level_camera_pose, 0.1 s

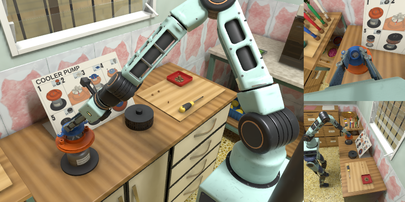R -264 582 663, -67 71 23, 32 0 95, 36. Base. Camera 1637, 2 59 81, 100 -3 0
R434646416433571523532500595036 B500500500

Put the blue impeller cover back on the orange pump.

R434648416433571523533500594000
